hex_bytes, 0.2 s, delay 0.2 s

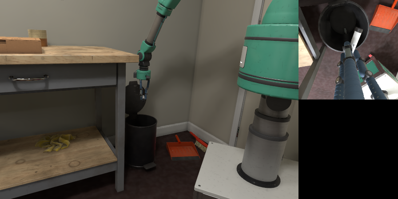R -25 431 1434, 1 100 -1, 45 0 89, 25. Camera 958, 1 30 96, 100 -5 0

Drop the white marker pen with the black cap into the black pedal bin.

8058089DA800800800FDB
